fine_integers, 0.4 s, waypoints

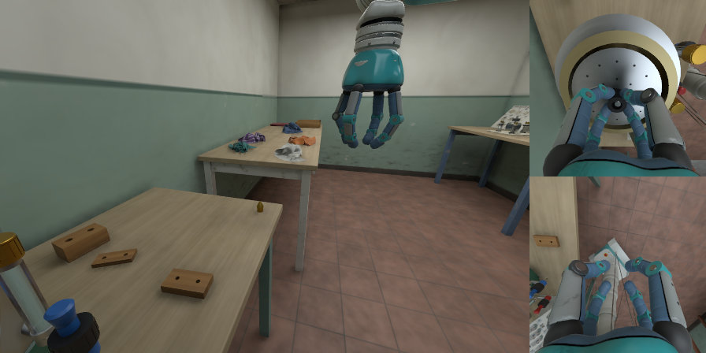R 363 -358 333, -1 1 -100, -99 -15 1, 33, tips 0 -23 123, 23 0 123, 0 23 123, -23 0 123. L 508 242 310, 2 -2 -100, -1 -100 2, 18, tips 0 13 123, 15 0 122, 0 -18 123, -17 0 123. Base. Camera 156 -47 393, 80 -48 -35, -51 -86 0
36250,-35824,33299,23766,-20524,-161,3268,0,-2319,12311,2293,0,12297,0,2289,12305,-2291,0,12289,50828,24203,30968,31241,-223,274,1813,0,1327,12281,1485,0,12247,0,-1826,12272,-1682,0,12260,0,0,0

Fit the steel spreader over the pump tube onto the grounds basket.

36184,-35834,33300,23768,-20525,-158,3263,0,-2373,12331,2227,0,12234,0,2276,12295,-2301,0,12284,50778,24194,30150,31320,-237,364,417,200,-1474,10180,-2407,100,8649,700,2073,9072,1728,100,9748,-8,0,0
